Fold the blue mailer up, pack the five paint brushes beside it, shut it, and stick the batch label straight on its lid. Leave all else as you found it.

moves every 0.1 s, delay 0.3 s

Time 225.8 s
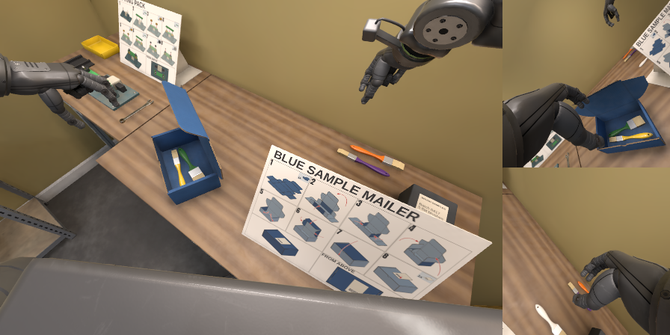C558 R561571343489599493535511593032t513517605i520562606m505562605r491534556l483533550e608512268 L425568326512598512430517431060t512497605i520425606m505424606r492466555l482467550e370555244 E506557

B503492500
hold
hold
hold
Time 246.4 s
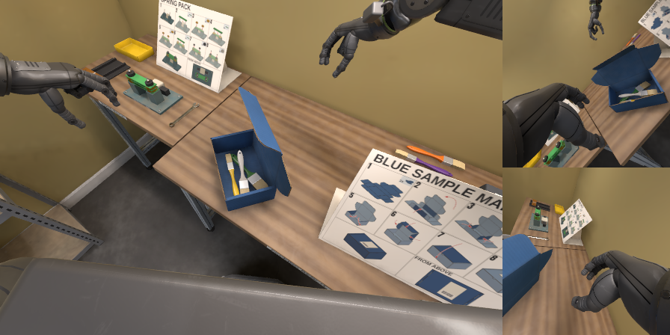C558 R546569366477597493470500595039t512513604i520565606m505565605r492534555l482533550e604524283 L425568326513598512430518431060t512497605i520425606m505424606r492466555l482467550e371555244 E506557

B533467496
B526473497
B519481497
B511489498
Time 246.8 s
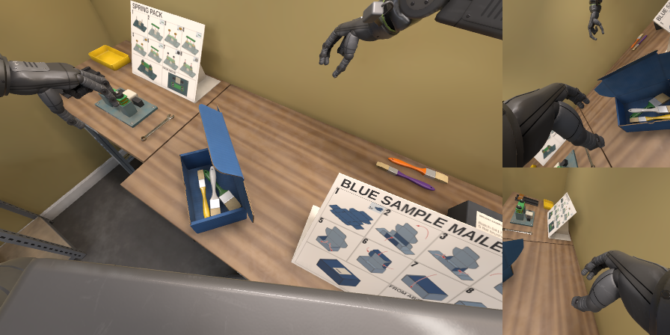C558 R546569365476597493470500595039t512513604i520565606m505565605r492534555l482533550e603524282 L425568326512598512430517431060t512497605i520425606m505424606r492466555l482467550e370555243 E506557

hold
hold
hold
hold
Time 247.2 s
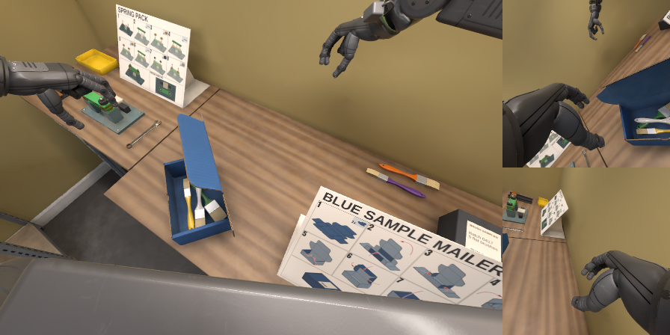C558 R546569365476597493470500595039t512513604i520565606m505565605r492534555l482533550e603524282 L424568325512598512430517431060t512497605i520425606m505424606r492466555l482467550e369555242 E506557

hold
hold
hold
hold
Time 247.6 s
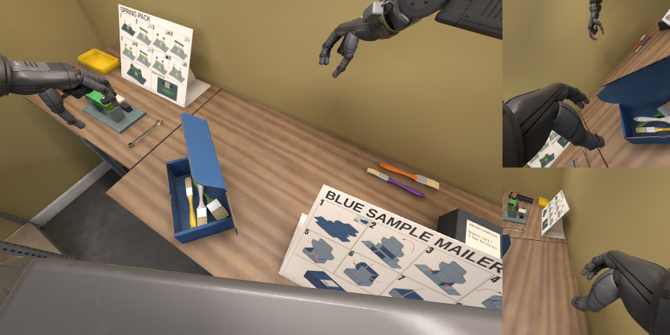C557 R546569366477597493470500596039t512513604i520565606m505565605r492534555l482533550e605524283 L425568326513598512430518431060t512497605i520425606m505424606r492466555l482467550e371555244 E506557

hold
hold
hold
hold
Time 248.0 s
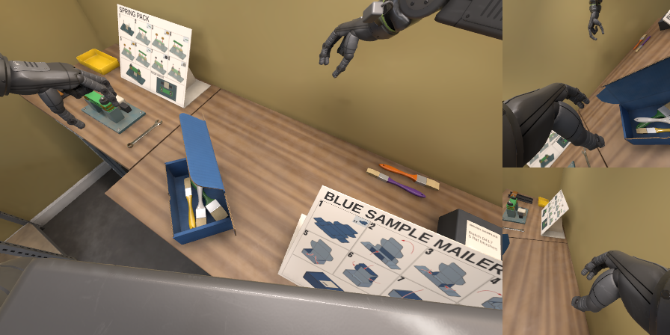C558 R546569366477597493470500595039t512513604i520565606m505565605r492534555l482533550e604524283 L425568326513598512430518431060t512497605i520425606m505424606r492466555l482467550e371555244 E506557

R522512489500508500500
R542524479500516500500
R557534471500521500500
R561536469500522500500
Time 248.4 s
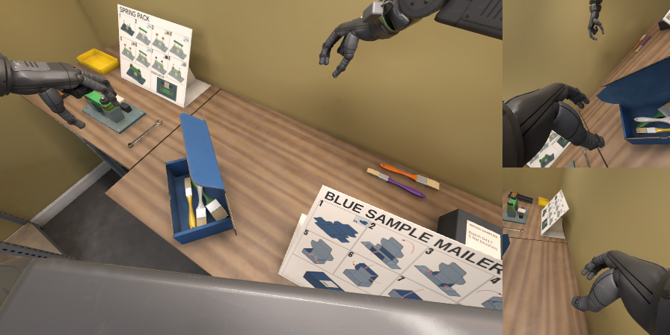C558 R548570365477597493472500596039t512513604i520565606m505565605r492534555l482533550e605524282 L425568326513598512430518431060t512497605i520425606m505424606r492466555l482467550e371555244 E506557

R561537470500523500500
R561537471500523500500
R560537471499523500500e526533459
R560537471499523500500
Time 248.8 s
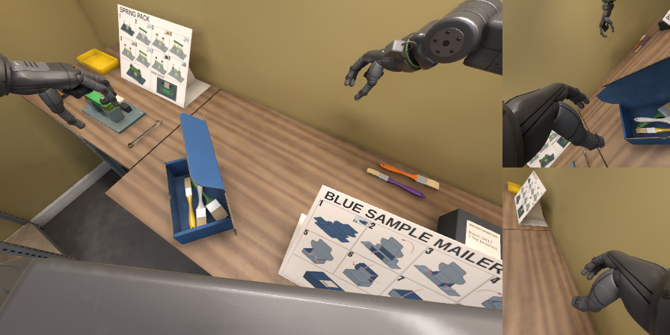C558 R567582356475597500498499600039t512513604i520565606m505565605r492534555l482533550e617530268 L425568326513598512430518431060t512497605i520425606m505424606r492466555l482467550e370555244 E506557

R561537470500523500500
R560537471500523500500
R556538473500523500500
R551541476499522499500
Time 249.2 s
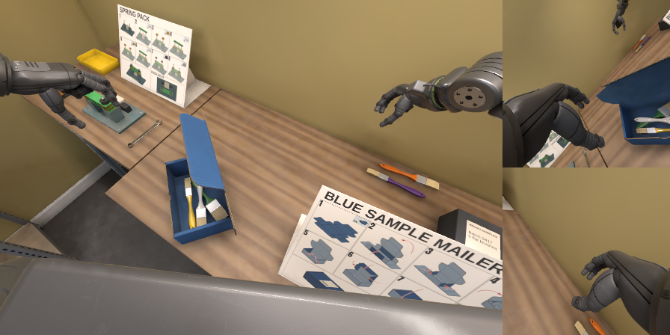C558 R586594348476597506522500597039t512513604i520565606m505565605r492534555l482533550e624538257 L425568326513598512430518431060t512497605i520425606m505424606r492466555l482467550e371555244 E506557

R542548482499517499500
R533556489500511499500
R522565497
R513566502e495517523 Le500501500
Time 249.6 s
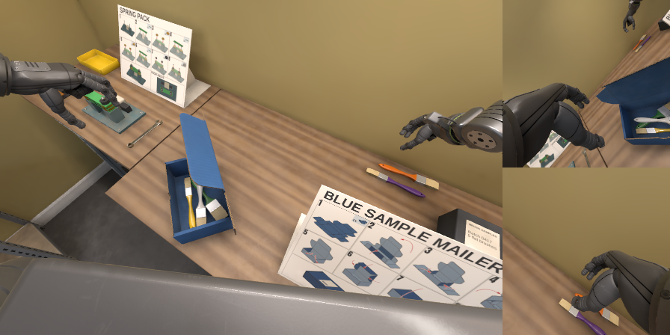C557 R607610339478597512549500587039t512513604i520565606m505565605r492534555l482533550e628547243 L425568326513598512430518431060t512497605i520425606m505424606r492466555l482467550e370555244 E506557

R505549503
R501526501
hold
hold
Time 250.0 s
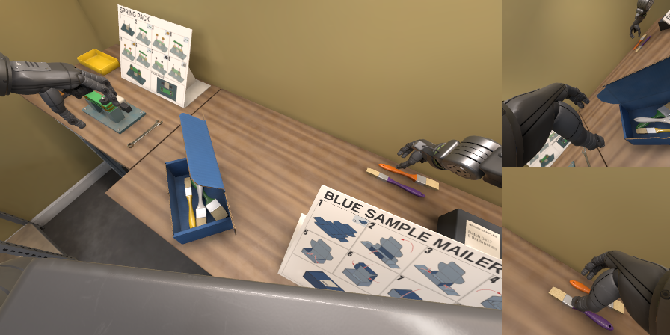C558 R613629338479597513553500585039t512513604i520565606m505565605r492534555l482533550e627551247 L425568326513598512430518431060t512497605i520425606m505424606r492466555l482467550e370555244 E506557

R499499499500500500500
hold
hold
hold
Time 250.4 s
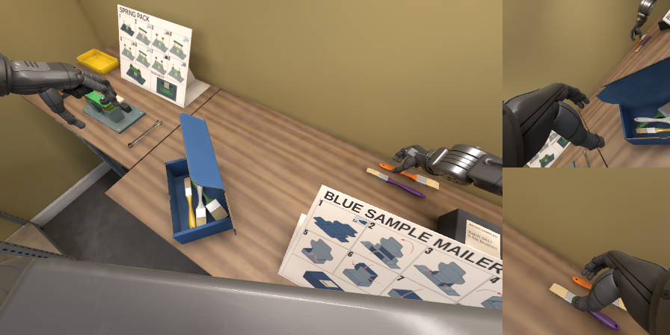C558 R613633339479597513553500585039t512513604i520565606m505565605r492534555l482533550e627553250 L425568326513598512430518431060t512497605i520425606m505424606r492466555l482467550e371555244 E506557

R500499499
hold
R499498499
hold
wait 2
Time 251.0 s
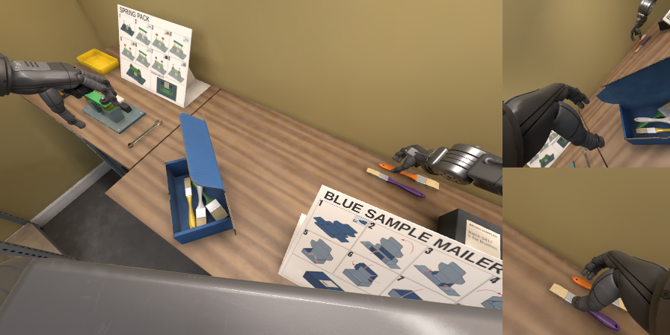C558 R613633339479597513553500585039t512513604i520565606m505565605r492534555l482533550e627553250 L425568326513598512430518431060t512497605i520425606m505424606r492466555l482467550e370555244 E506557

hold
R502521501500499500500t500501500i500499500m500499500
R504540504500498500500
R505551504
R503548502
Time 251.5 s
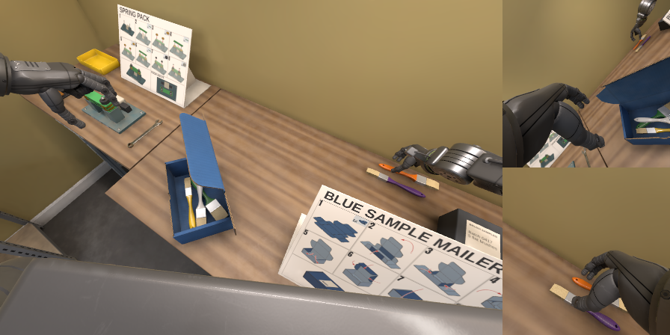C558 R613633339479597513553500585039t512513604i520565606m505565605r492534555l482533550e627553250 L425568326513598512430518431060t512497605i520425606m505424606r492466555l482467550e370555244 E506557

R501536500
R500524498
R499512498
hold
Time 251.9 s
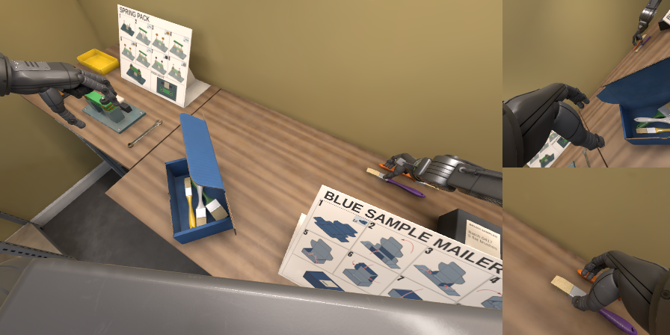C558 R614647340479597512552501586038t513514604i520564606m505564605r492534555l482533550e624559256 L425568326513598512430518431060t512497605i520425606m505424606r492466555l482467550e370555244 E506557

R500503498m500500501
Rt500503500i500497500m500498501
Rt500505500i500494500m500496501
R500503499
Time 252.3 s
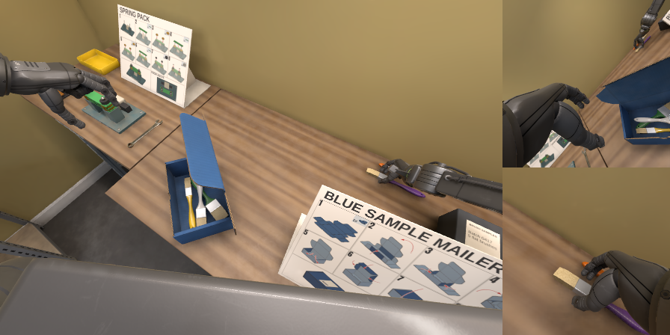C557 R614653340479597513552500586038t513514604i520564606m505565604r492534555l482533550e623563259 L425568326513598512430518431060t512497605i520425606m505424606r492466555l482467550e371555244 E506557

Rt500504500i500494500m500496501
Rt500504500i500494500m500496501
Rt500504500i500494500
Rt500504500i500494500m500496501
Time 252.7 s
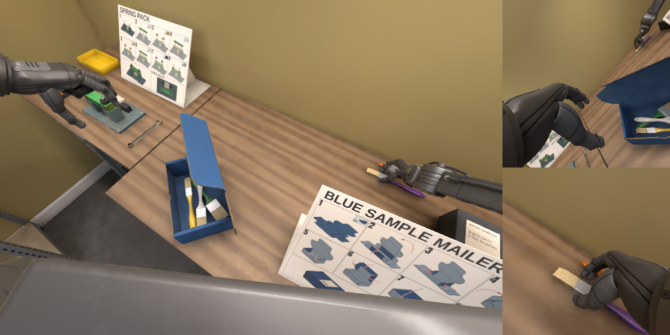C558 R614653341479597513552499586030t513518605i520559606m506563604r492534555l482533550e623563259 L425568326513598512430518431060t512497605i520425606m505424606r492466555l482467550e371555244 E506557

Rt500504500i500494500
Rt500499500i500499500m499495501
Rm499495500
Ri500500499
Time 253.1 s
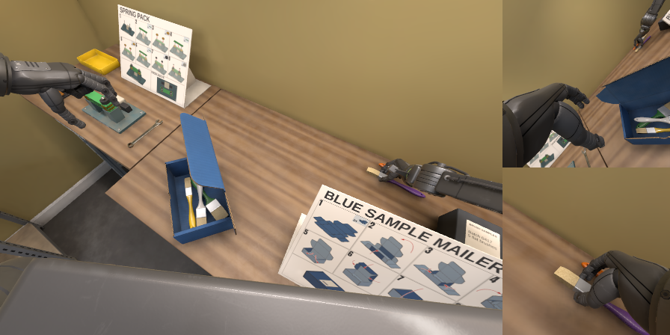C557 R614653341479597513552499586024t513521605i520553606m506562605r492534555l482533550e623563259 L425568326513598512430518431060t512497605i520425606m505424606r492466555l482467550e371555244 E506557

Rt500501500m500495500
hold
hold
Rm500496501
hold
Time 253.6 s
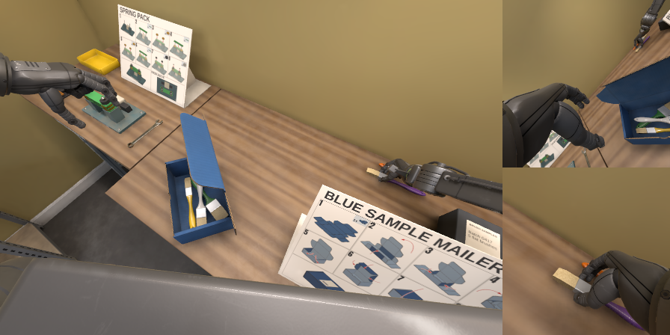C558 R614653341479597513552499586024t512520605i520553606m506560605r492534555l482533550e623563259 L425568326513598512430518431060t512497605i520425606m505424606r492466555l482467550e371555244 E506557

Rm499495501
Rm499495500
Rm499495500
Rm500494500
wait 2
Rm499495501
hold
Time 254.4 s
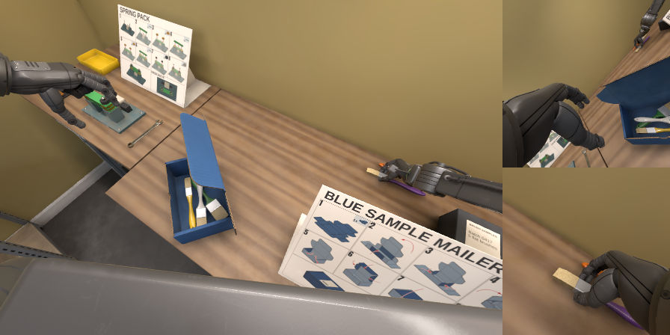C558 R614653341479597513552499586022t512520605i520553606m506556605r492534555l482533550e623563259 L425568326513598512430518431060t512497605i520425606m505424606r492466555l482467550e371555244 E506557

hold
Rm500494500
hold
Rm500494500
Rt501516496i499493498m499495498r500500499l500500499
Rt503529489i498487495m499489494r500500497l500500498
Rt505538482i497482493m498484491
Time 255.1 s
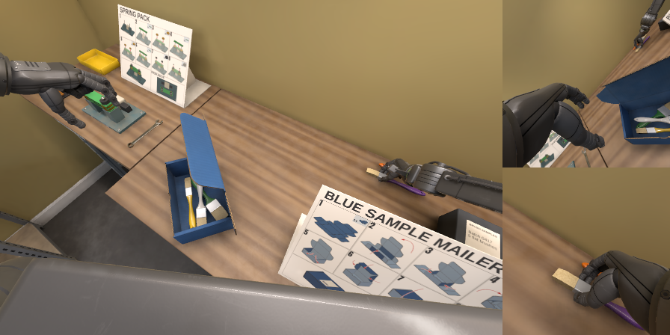C557 R614653341479597513552499586020t512520605i520553605m506552605r492534555l482533550e623562259 L425568326513598512430518431060t512497605i520425606m505424606r492466555l482467550e371555244 E506557

Rt505535483i497482492m498483491l501500498
Rr500500498l501500498
Rm502484493r500500498
Rr500500498l500500498
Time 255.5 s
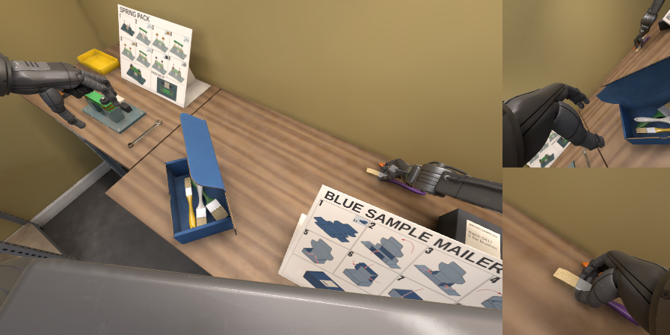C558 R614653341479597513552499586015t512524604i520551605m504552604r492534553l482533548e623563259 L425568326513598512430518431060t512497605i520425606m505424606r492466555l482467550e371555244 E506557

hold
Rt501535483m497485494r499500498l500500498
hold
hold
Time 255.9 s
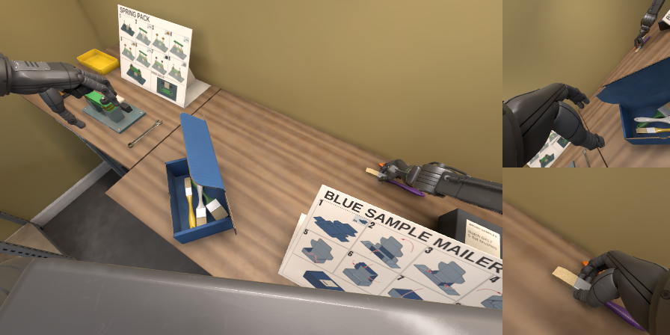C557 R614653340479597513552500586015t515523605i523551605m509551604r492534550l483533546e623563259 L425568326513598512430518431060t512497605i520425606m505424606r492466555l482467550e371555245 E506557

Rr500501498l500501499
hold
hold
R502487498
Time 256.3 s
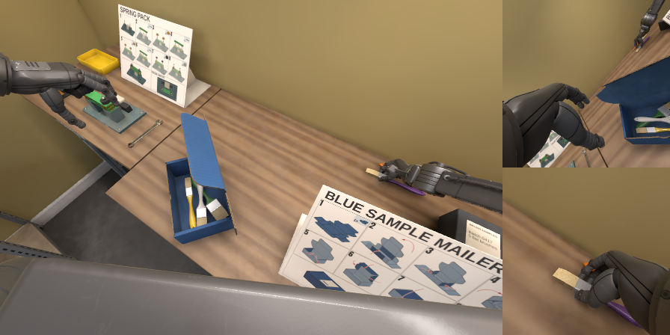C558 R614653341479597513552500586015t512523604i522550605m503551604r492534548l482533544e624563259 L425568326513598512430518431060t512497605i520425606m505424606r492466555l482467550e371555244 E506557

R502470497t505535482m501485493r500501499l500501499e506480492
R500447497t504532485i495484493
R497432494t504527489i495486495m502487494
R494425491t504530487i496484494m501485493
R492425491t505533484i497482492m500484492
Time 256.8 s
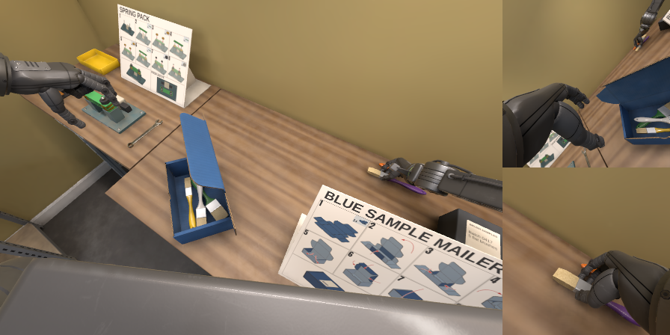C558 R614650340479597513552500586015t512523604i522551605m503552605r492535547l482534544e624560257 L425568326513598512430518431060t512497605i520425606m505424606r492466555l482467550e370555244 E506557

R486429495499497501500t505535483i497481491
R479433501499495500500m500483491
R467441509500489500500
R457450515500483500500
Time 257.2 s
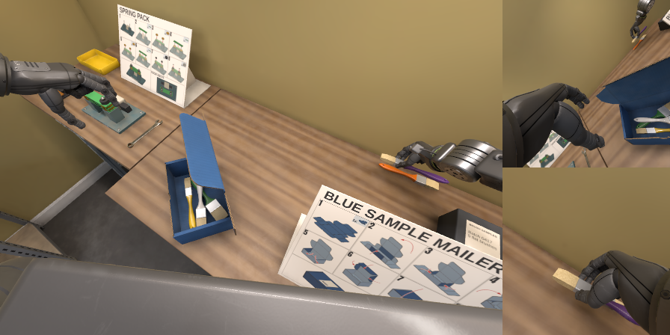C557 R612623338479597513552499585015t512524604i520551605m503552605r492536547l482535543e628550244 L425568326513598512430518431060t512497605i520425606m505424606r492466555l482467550e371555244 E506557

R448456521500478500500i499482492m496485493e493483529
R443460525500477500500
R440460527500477501500
R439462527500477501500m499482490
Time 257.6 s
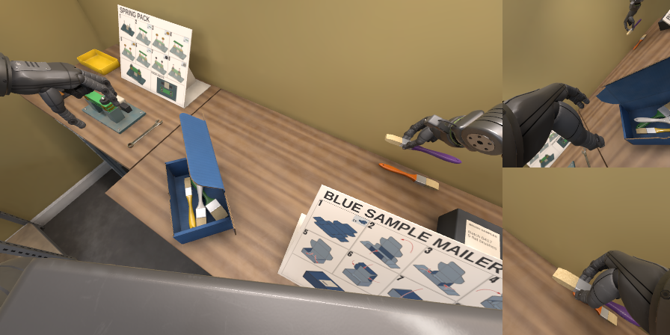C558 R601603342478597510540500592015t512523604i519550605m508551605r492536547l482535543e627546247 L425568326513598512430518431060t512497605i520425606m505424606r492466555l482467550e370555244 E506557

R438462527500477501500
R439462527500477500500t510535483i490483492e476477545
R439462527500477500500
R439462528501478500500t514535483
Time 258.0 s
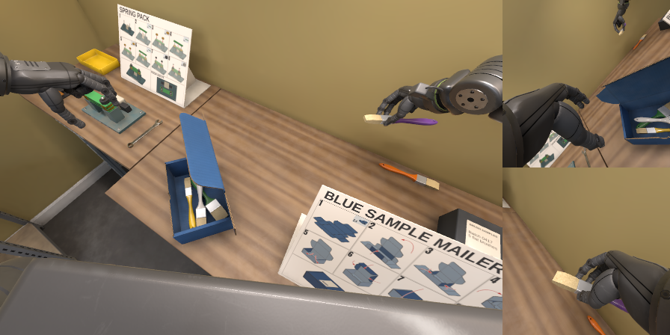C558 R580590351476597503513500599013t508524604i526548604m509553606r492536547l482535543e622539261 L425568326513598512430518431060t512497605i520425606m505424606r492466555l482467550e371555244 E506557

R438462528501478501500
R442464526501479501500t515535482i491484491
R459475517500485501500
R479487507t515536482
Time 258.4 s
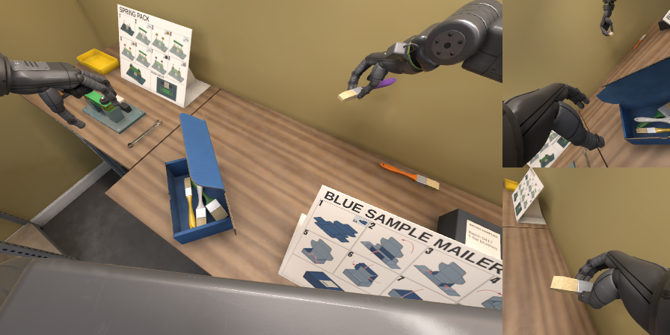C558 R562579360476597497489501599013t507524604i525546604m510553606r492536547l482535543e615533273 L425568326513598512430518431060t512497605i520425606m505424606r492466555l482467550e371555244 E506557

Ri495482491
R501498498t507530487i497485494m496488494r500501500
R502499498501500500500t501527489i497486494m496492496
Rt498527489m497494497
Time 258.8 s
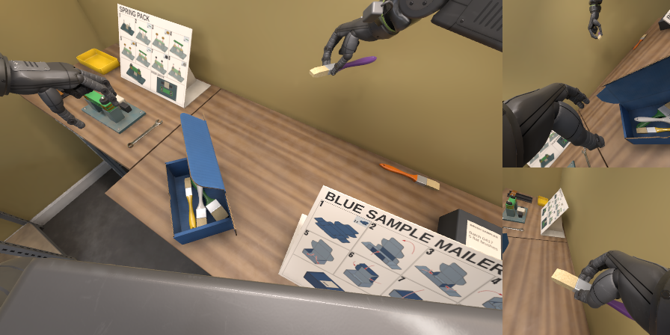C558 R546569366477597492470501595015t517523605i520551605m508550604r492536547l482535543e605531285 L425568326513598512430518431060t512497605i520425606m505424606r492466555l482467550e371555243 E506557

Rt497527489 B498502500
B493507501
Rt496526490 B485514502
B476522503
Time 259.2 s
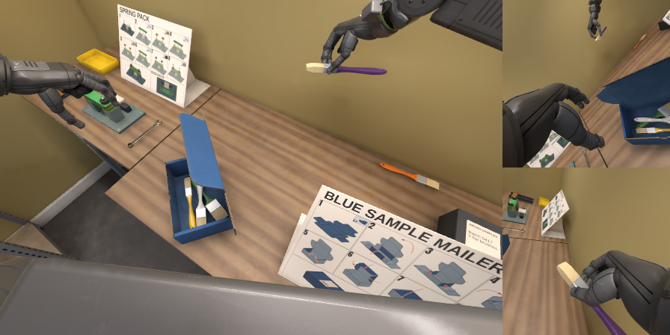C558 R546569367477597492470500595014t521523604i518552605m505548604r492536547l482535543e605531285 L425568326513598512430518431060t512497605i520425606m505424606r492466555l482467550e371555244 E506557

Rt495525490 B469529503
B463534504
B458539505
Rt497525490i500485494m500490495 B454542506
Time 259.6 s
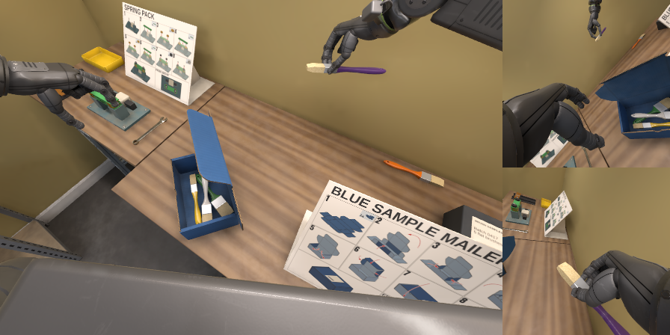C558 R545569366476597492470500595015t518524604i518552605m505549604r492536547l482535543e602530281 L424568325512599512430517431060t512497605i520425606m505424606r492466555l482467550e367555240 E506557

B452544506
B452545506
B453545505
B454542505
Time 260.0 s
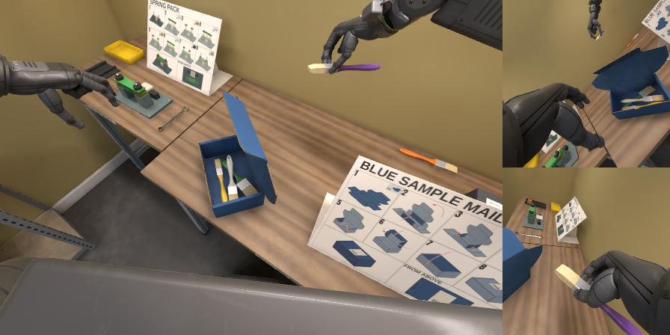C558 R546569366477597493470500595015t514524604i519552605m505551605r492536547l482535543e602531282 L425568326513598512430518431060t512497605i520425606m505424606r492466555l482467550e368555241 E506557

B458539505
B463534505
Rt504525490i497487495m499487494 B469528504
B476522503
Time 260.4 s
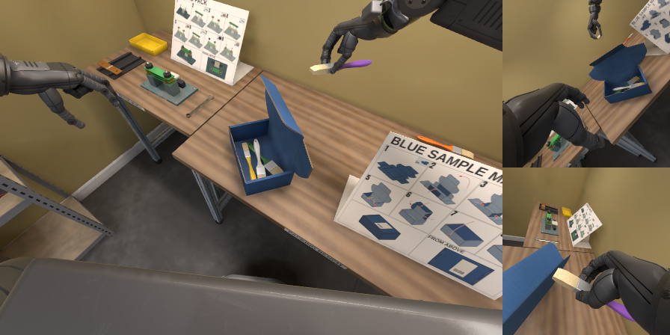C558 R546569367477597493470500595015t511524604i520551605m506552605r492536547l482535543e603531284 L425568326513598512430518431060t512497605i520425606m505424606r492466555l482467550e369555242 E506557

B484515502
B493507501
hold
hold
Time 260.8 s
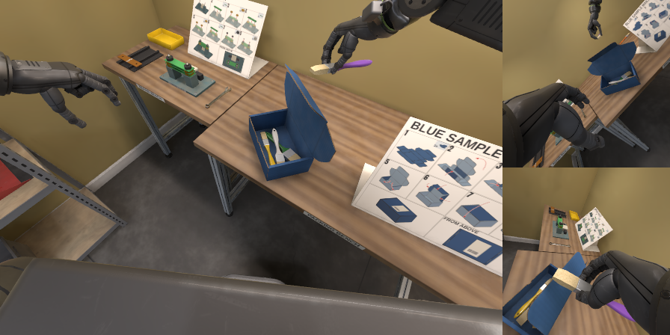C557 R546569367477597493470500595015t511524604i519551605m506552605r492536547l482535543e605531285 L425568327513598512430518431060t512497605i520425606m505424606r492466555l482467550e371555245 E506557

hold
hold
Rt505525491
hold
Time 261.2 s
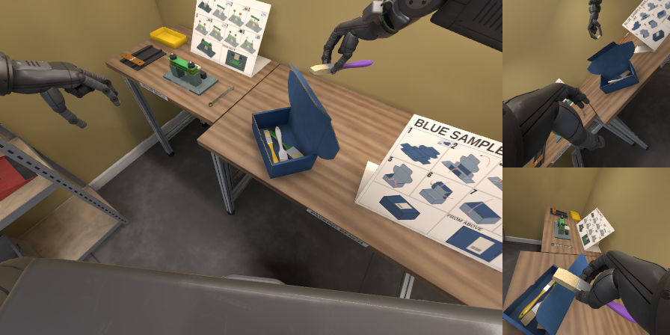C558 R546569367477597492470500595015t511524604i519551605m506552605r492536547l482535543e605531285 L425568326513598512430518431060t512497605i520425606m505424606r492466555l482467550e371555244 E506557

R501499499
hold
hold
hold
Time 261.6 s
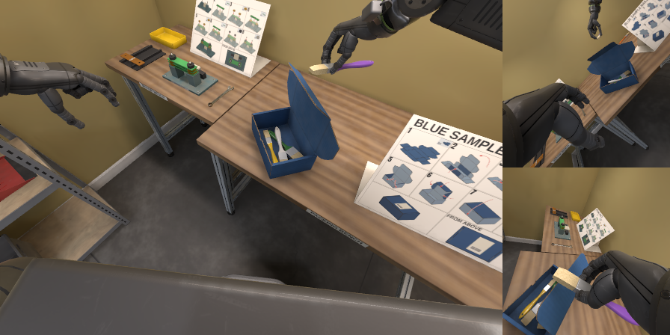C558 R546569366477597493470500595016t512523604i519551605m506552605r492536547l482535543e605531285 L425568326513598512430518431060t512497605i520425606m505424606r492466555l482467550e371555244 E506557

hold
R484497476501502496500
R467495455502504491500
R455494439503506488500t503528489
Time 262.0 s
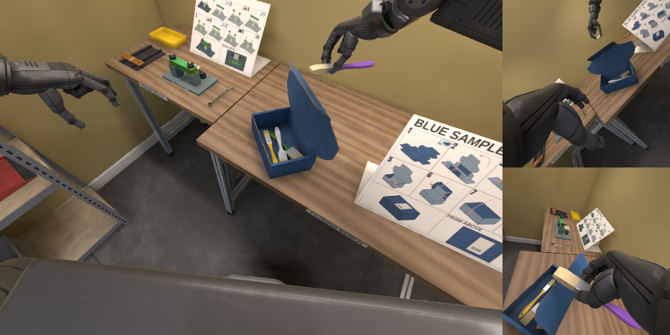C558 R546569367477597493470500595016t513523604i519551605m506551605r492536547l482535543e605531285 L425568326513598512430518431060t512497605i520425606m505424606r492466555l482467550e371555244 E506557

R452493435503506487500t503531487i498485494m499486494e488466495
R452494436503506487500t504534484i498483493m499485492e480465501
R454497441503507488500t504535483i498482492m498484491e470465507
R460504454503509489500e464470513
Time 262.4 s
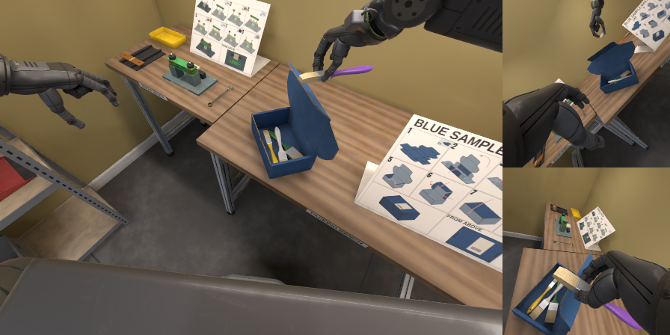C558 R535568353486599496475500597016t513523604i519551605m506551605r492536547l482535543e604523282 L425568326513598512430518431060t512497605i520425606m505424606r492466555l482467550e371555244 E506557

R467512471502513492500e457471515
R477523495502522498500e455479518
R487533515503532505500e454488520
R496542535504538509500e457502525
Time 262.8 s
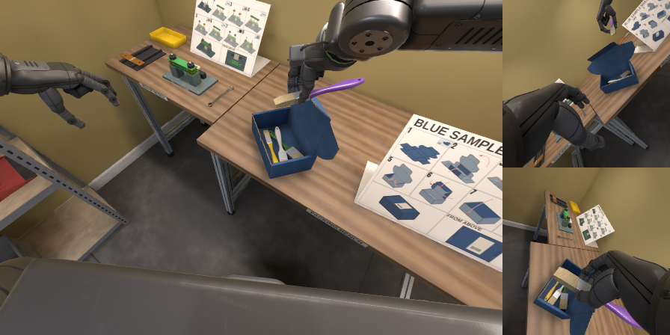C558 R520568335500600501484499599015t512523604i522550605m500550604r492536547l482535543e593511285 L425568326513598512430518431060t512497605i520425606m505424606r492466555l482467550e371555244 E506557

R502548547505540511500m505484492e460517530
R504551555505540512500e463531533
R506553557506541512500e464542533
R508553556506541511500i495482492m505483491e465548530
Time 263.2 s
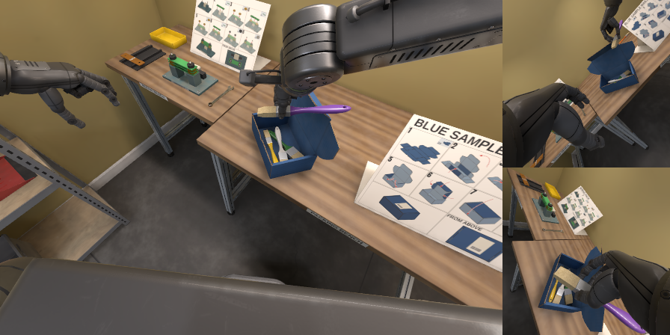C558 R515577339497600503515497599015t512523604i522550605m500550604r492536547l482535543e582509291 L425568326513598512430518431060t512497605i520425606m505424606r492466555l482467550e371555244 E506557

R512553553505540510500e468552526
R519553550503535506500t503536483i493481491e470553521
R527553547500530502500
R535553543497526499500t505536483i491481491
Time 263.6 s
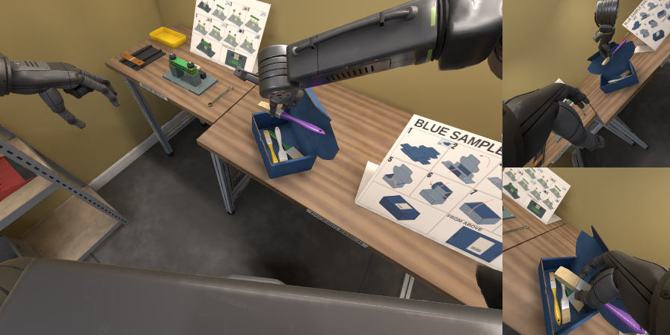C558 R516595358487598512560498580014t512523604i523550605m500550604r492536547l482535543e569521301 L425568326513598512430518431060t512497605i520425606m505424606r492466555l482467550e371555244 E506557

R539554539496523497500
R534556528497517497500i496482491
R525559517t506536482i499483492e478563497
R515560507500504499500e480563492
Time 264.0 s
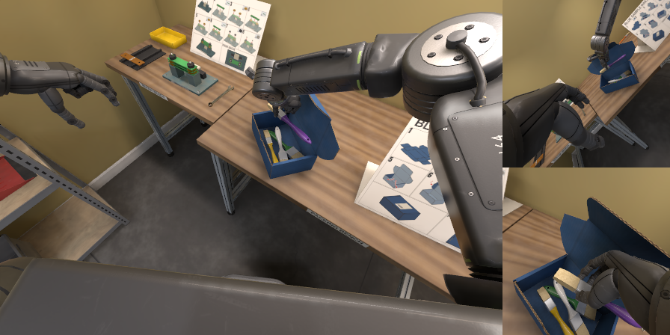C558 R526616378490598517587501548015t510523604i519550605m501550605r492536547l482535543e557545309 L425568326513598512430518431060t512497605i520425606m505424606r492466555l482467550e371555244 E506557

R510559502m503485492e477562487
R506551499t502536483i497482492e473553484
R505541498i496481491
R504525497m504483491
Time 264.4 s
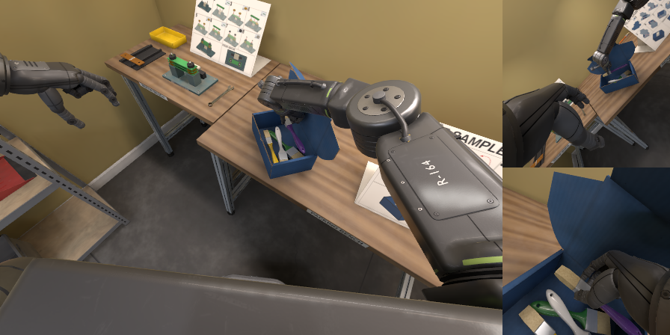C558 R533636384493599515592500538015t513522605i520550605m502549604r492536547l482535543e549566307 L425568326513598512430518431060t512497605i520425606m505424606r492466555l482467550e371555243 E506557

hold
Rt504534483i502481492m504486492
R503505499m499484491
Rt502529488i501486495m498487493
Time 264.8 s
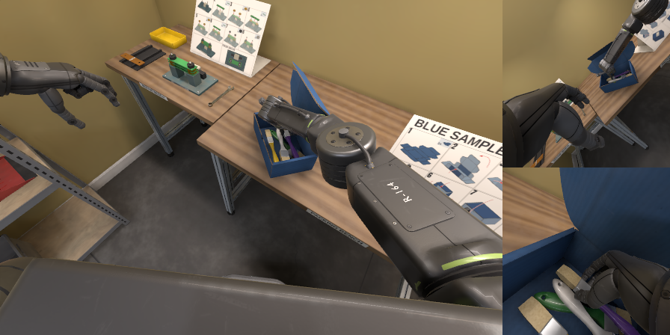C558 R534647385494599516593500537014t513524604i515552605m501549604r492536547l482535543e542575304 L425568326513598512430518431060t512497605i520425606m505424606r492466555l482467550e371555244 E506557

Rt503526490i495490496
Rt506528489i493490496m495484492
Rt507526490m496485492
Rt507526490
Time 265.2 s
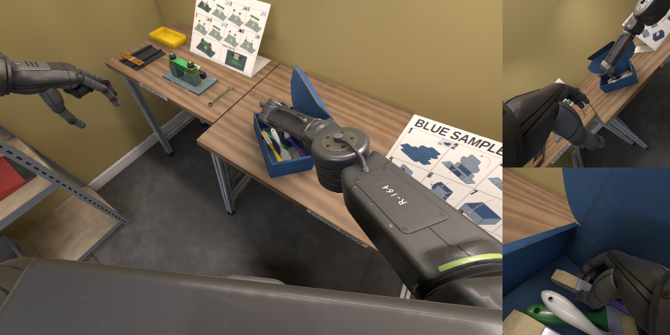C558 R534649384494599515593500538014t511523604i524549605m509551605r492536547l482535543e541577302 L425568326513598512430518431060t512497605i520425606m505424606r492466555l482467550e371555243 E506557

Rt503517495i499493498m498492496
Rt498503499i501498499m501500500
Rt496500500i501500500m502502501
Rt496499500i501501500m501503501
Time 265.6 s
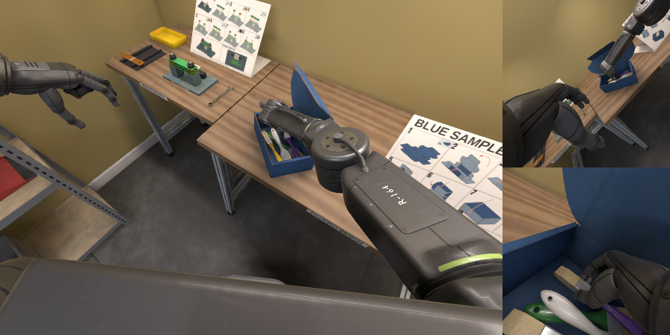C558 R534649385494599515593500538015t516523604i519552605m506550604r492536547l482535543e541577303 L425568326513598512430518431060t512497605i520425606m505424606r492466555l482467550e371555244 E506557

Rt498499500i500502500m501503500
Rt499499500i500503500m500503500
Rt500496500i500506500m500507500r500499502l500500501
Rt500498500m499508500l500499503
